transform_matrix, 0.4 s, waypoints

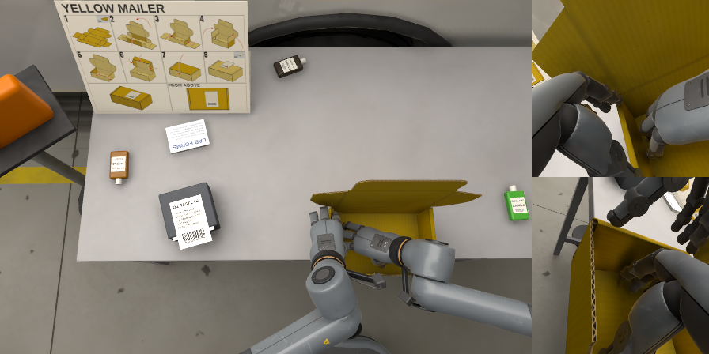R 501 55 22, -5 -2 -100, 46 89 -4, 96, tips 17 -13 122, 29 107 123, 6 102 125, -18 107 121. L 520 131 99, 1 -20 -98, -99 -16 2, 96, tips 17 13 122, 29 -105 124, 6 -107 125, -18 -107 121. Base. Camera 422 293 1014, 25 0 -97, 4 -100 1
right matrix: -0.888 0.457 -0.051 0.501 0.459 0.888 -0.017 0.055 0.038 -0.038 -0.999 0.022; gripper: 0.096; thumb: 0.017 -0.013 0.122; index: 0.029 0.107 0.123; middle: 0.006 0.102 0.125; ring: -0.018 0.107 0.121
left matrix: 0.157 -0.988 0.011 0.520 -0.967 -0.156 -0.204 0.131 0.203 0.021 -0.979 0.099; gripper: 0.096; thumb: 0.017 0.013 0.122; index: 0.029 -0.105 0.124; middle: 0.006 -0.107 0.125; ring: -0.018 -0.107 0.121
base: 0.000 0.000 0.000

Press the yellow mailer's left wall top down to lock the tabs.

right matrix: -0.889 0.451 -0.076 0.497 0.454 0.890 -0.039 0.056 0.050 -0.069 -0.996 0.014; index: 0.030 0.107 0.123; middle: 0.006 0.108 0.125
left matrix: 0.154 -0.988 -0.025 0.516 -0.971 -0.147 -0.191 0.137 0.185 0.054 -0.981 0.076; thumb: 0.018 0.012 0.122; index: 0.029 -0.106 0.124; middle: 0.006 -0.106 0.125
